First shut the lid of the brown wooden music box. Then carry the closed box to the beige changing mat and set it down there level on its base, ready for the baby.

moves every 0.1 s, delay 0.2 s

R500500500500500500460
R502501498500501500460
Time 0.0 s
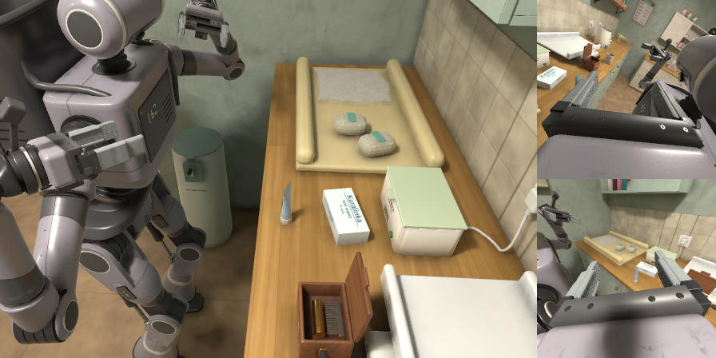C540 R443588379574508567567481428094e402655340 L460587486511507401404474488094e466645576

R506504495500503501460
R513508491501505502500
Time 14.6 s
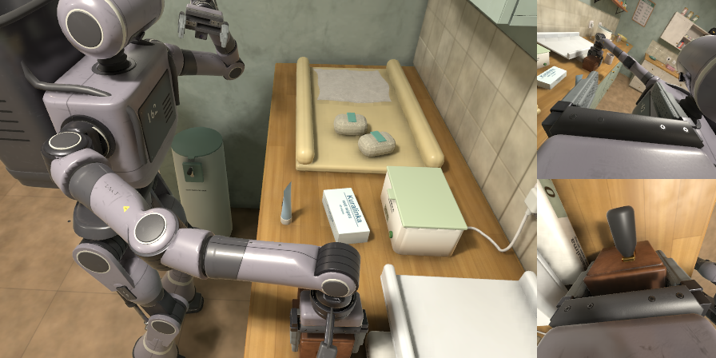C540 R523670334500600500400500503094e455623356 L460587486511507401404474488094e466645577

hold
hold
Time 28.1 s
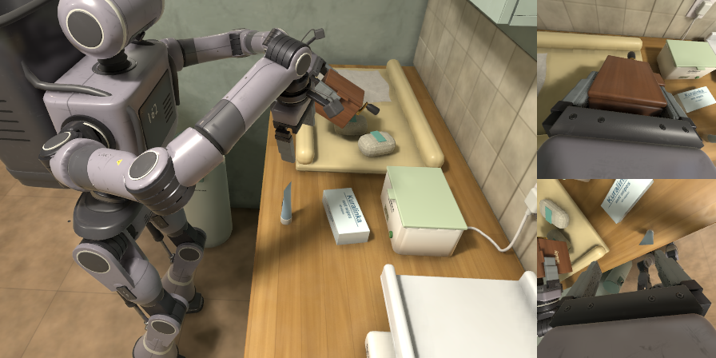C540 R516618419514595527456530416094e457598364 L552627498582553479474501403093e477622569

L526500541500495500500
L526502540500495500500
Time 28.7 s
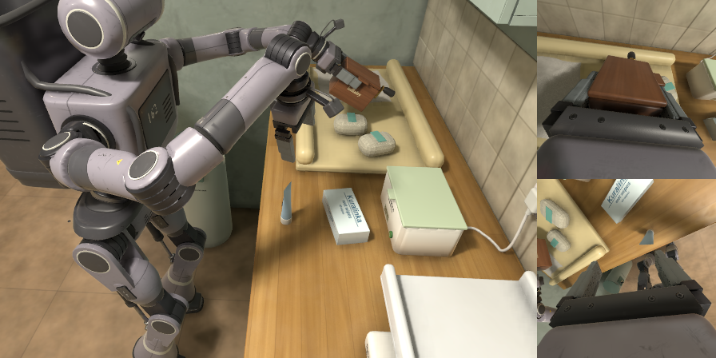C540 R516618419514595527456531416094e457598364 L569630523584553488485501401093e472624576

L512519520
L508518513500498500500
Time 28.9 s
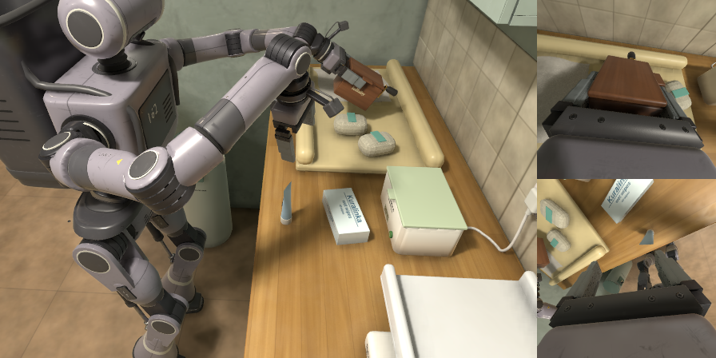C540 R516618419514595527456530416094e457598364 L573634530584553490488501401093e472625576

L504513508
L502508503
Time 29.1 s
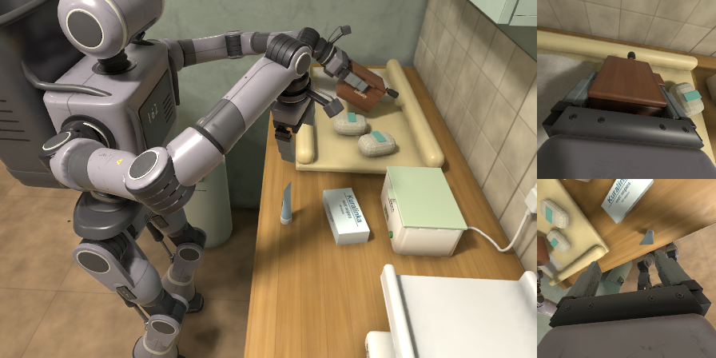C540 R516618419514595527456531416094e457598364 L576638534584553492490501401093e471627577

L500502501500500499500
hold
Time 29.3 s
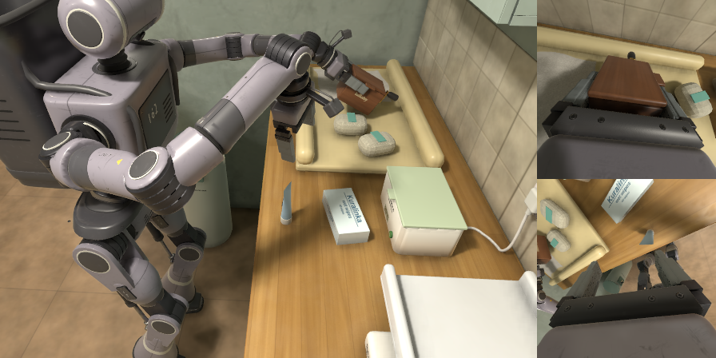C540 R516618419514595527456530416094e457598364 L577641536584553493491501400093e471628577

hold
hold
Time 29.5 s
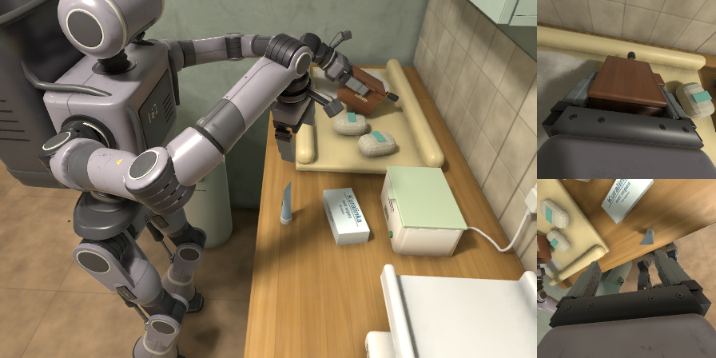C540 R516618419514595527456531416094e457598364 L577642536584553493491501400093e471628577

hold
L499497500
hold
L499496499
L499497499
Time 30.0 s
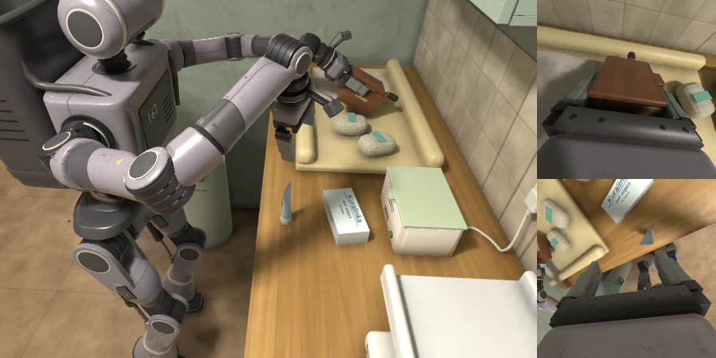C540 R516618419514595527456530416094e457598364 L577642536584553493491501400093e471628577

hold
hold
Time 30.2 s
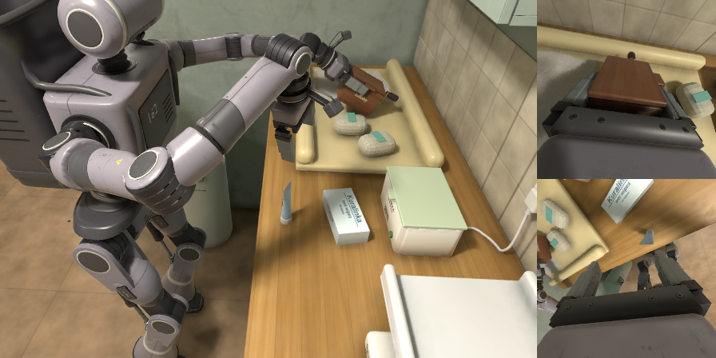C540 R516618419514595527456530416094e457598364 L577642536584553493491501400093e471628577

L499501501
L498505501
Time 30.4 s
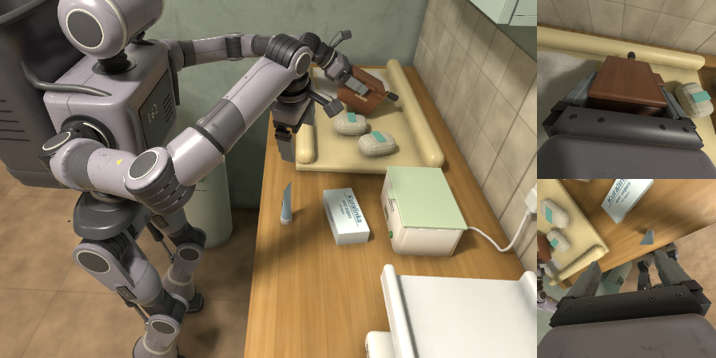C540 R516618419514595527456530416094e457598364 L577641536584553493491501400093e471628577

L496508502e496500505
L493509502
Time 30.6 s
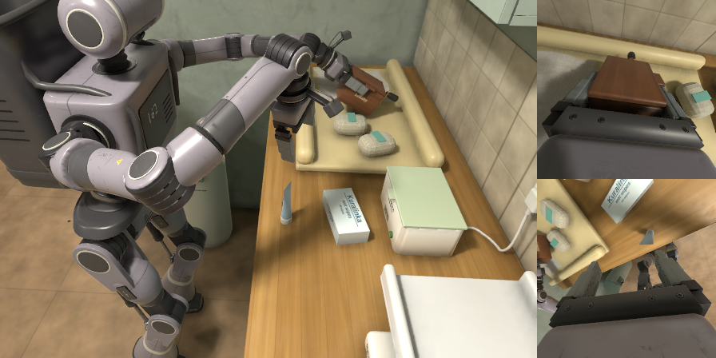C540 R516618419514595527456531416094e457598364 L577642536584553493491501400093e471628577

L490507502
L487507502
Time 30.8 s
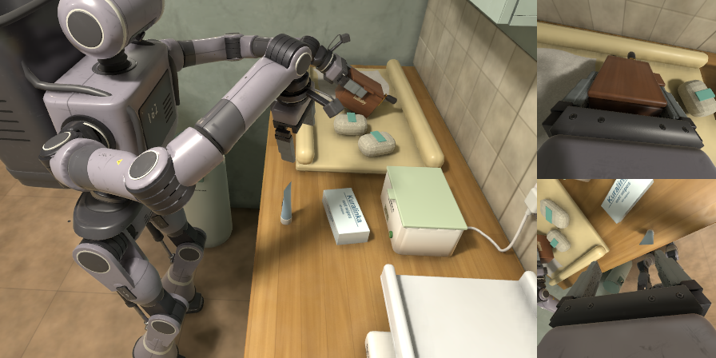C540 R516618419514595527456530416094e457598364 L576645536584553493491501400093e470629578

L487505501
L487506501
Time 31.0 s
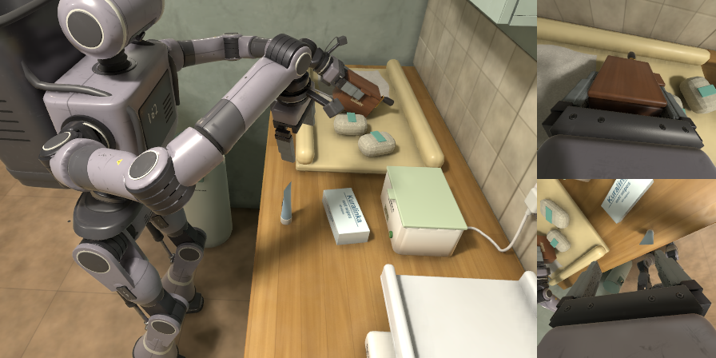C540 R516618419514595527456531416094e457598364 L574646537584553493491501400093e468629579

L487509501
L486511502
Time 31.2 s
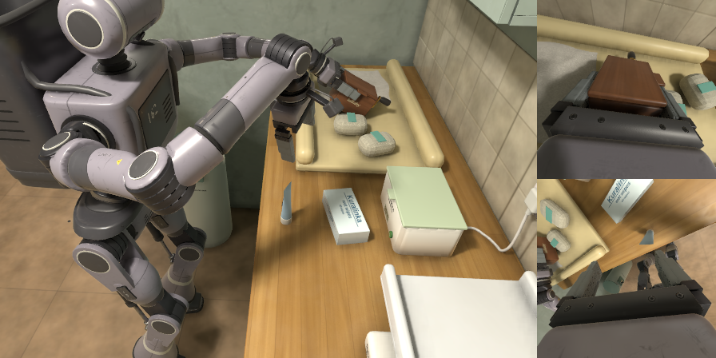C540 R515618419514595527456531416094e457598364 L571647537585552492491500400093e467630582

L487511502
L489510502
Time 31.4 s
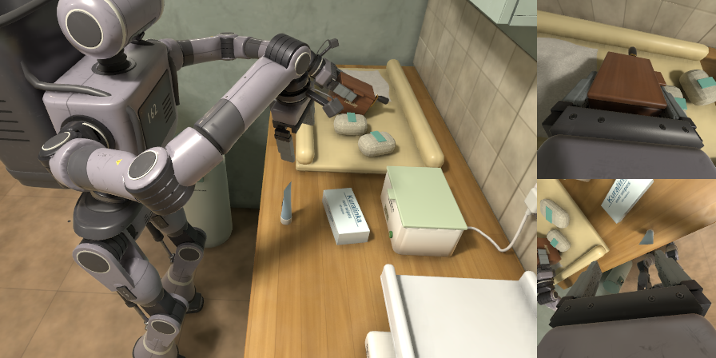C540 R515618419514595527456531416094e457598364 L568648537585552492491500400094e465631583

L490509501
L491509501
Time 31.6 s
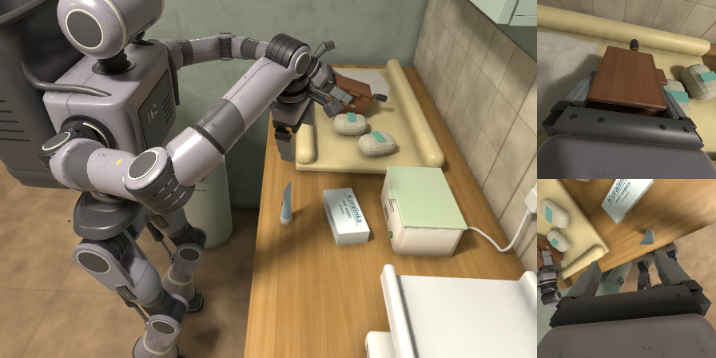C540 R515618419514595527456531416094e457598364 L566651537585552492490500400094e463631585

L493508501
L493508501
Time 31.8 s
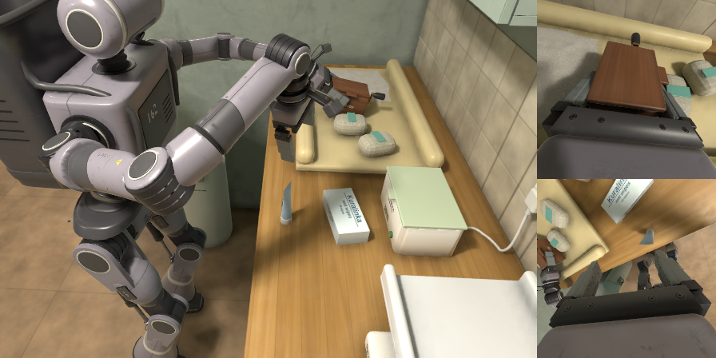C540 R515618419514595527456531416094e457598364 L564652537585552492491500400094e461632586

L494508501
L495507501
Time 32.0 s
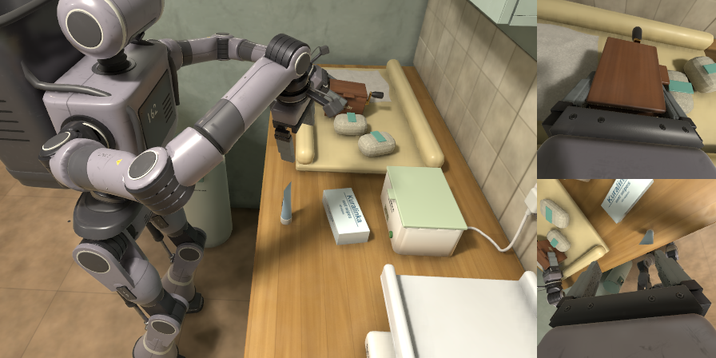C540 R515618419514595527456531416094e457598364 L562654538585552492491500400094e460632587

L497506500
L499504500
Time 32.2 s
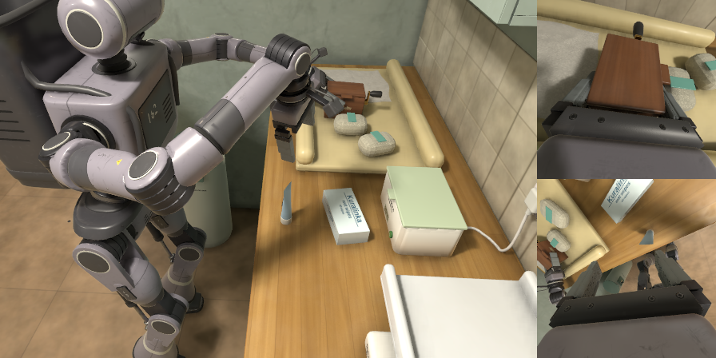C540 R515618419514595527456531416094e457598364 L561656538585552492490500400094e459633588

hold
hold
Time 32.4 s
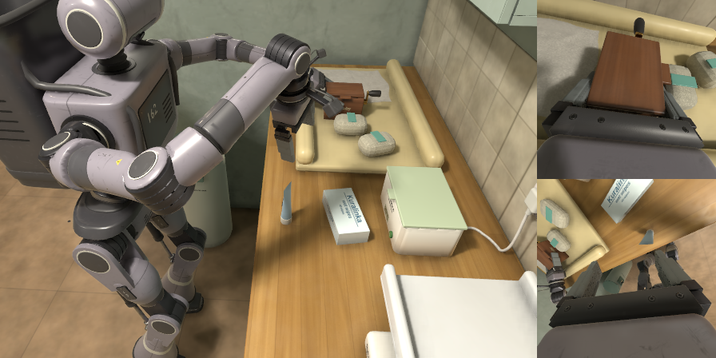C540 R515618419515595527456531416094e457598364 L560656538585552492491500400094e458633588

L500502500501500501510
L500501500
L500500500
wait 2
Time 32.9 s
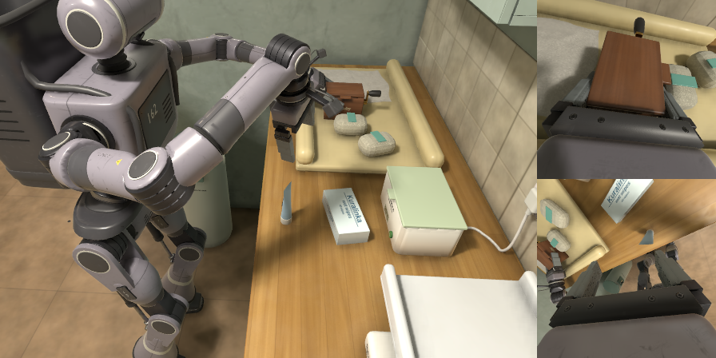C540 R515618419514595527456531416094e457598364 L560657538585553492491500400093e458633588

hold
L498498500
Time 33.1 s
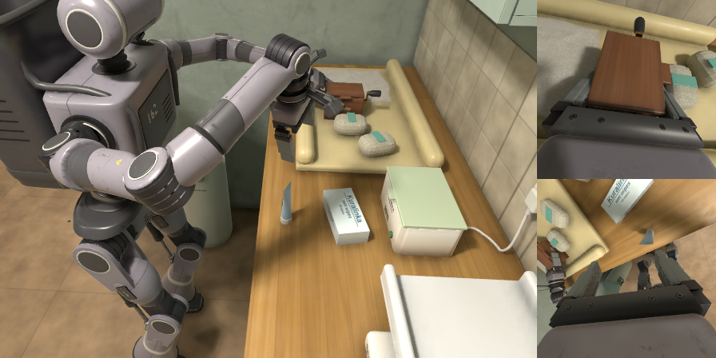C540 R515618419514595527456531416094e457598364 L560657538585553492491501400094e459633588

L495497500
L491494501
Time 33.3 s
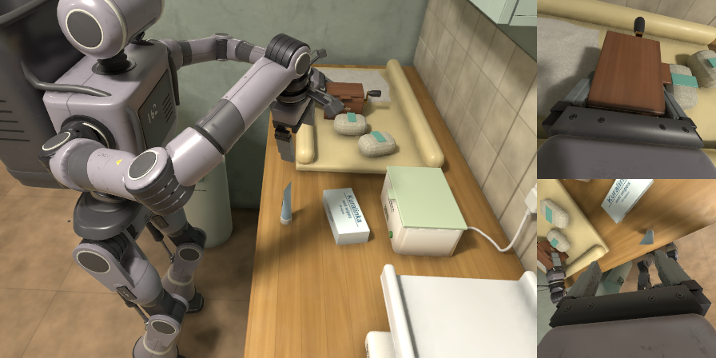C540 R515618419514595527456531416094e457598364 L560657538584553493491501400094e459633588

L488492501
L485490502
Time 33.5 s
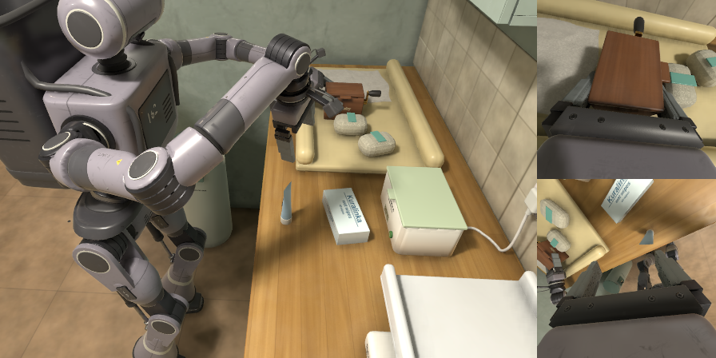C540 R515618419514595527456531416094e457598364 L559656538584553493491501400094e458633588

L483489502
L480487502
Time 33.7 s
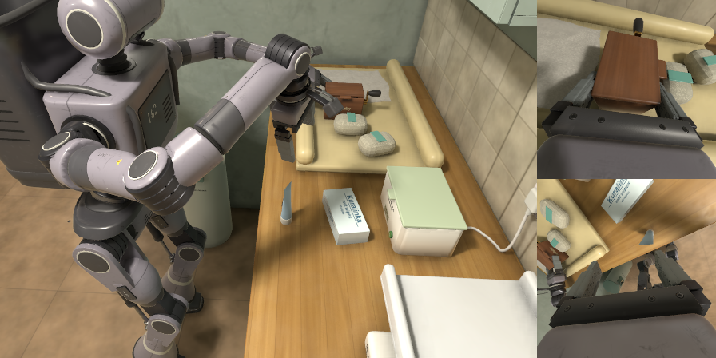C540 R515618419514595527456531416094e457598364 L556654538584553493491501400094e457632590

L477484502
L474477502
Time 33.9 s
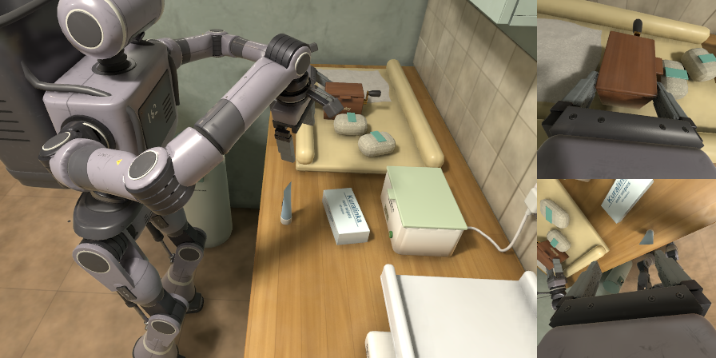C540 R515618419514595527456531416094e457598364 L552652539584553493491501400094e454631592

L471472503
L471468503
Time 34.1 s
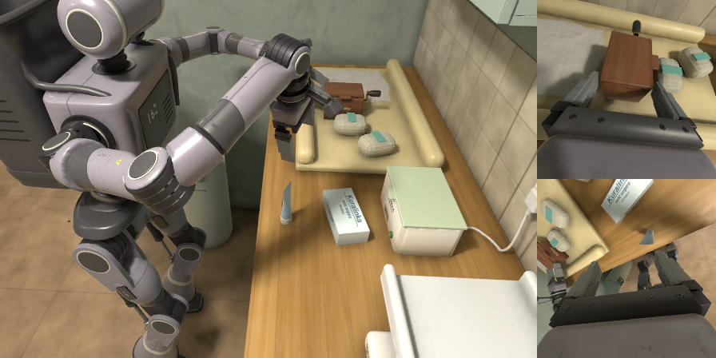C540 R515618419514595527456531416094e457598364 L547648539584553493491501400094e452629594

L473468503
L480475502
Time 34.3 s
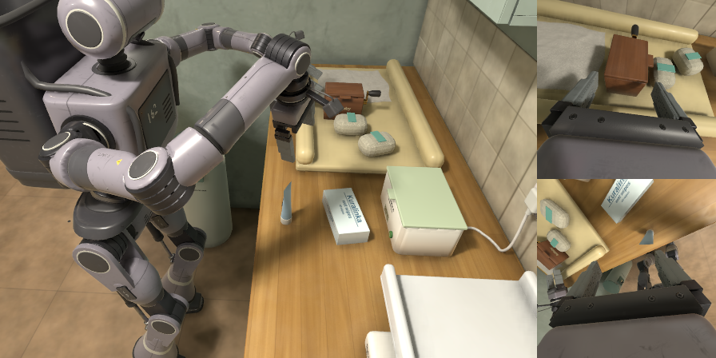C540 R515618419514595527456531416094e457598364 L541641540585553493491501400094e448627596

L487484501
L494492500
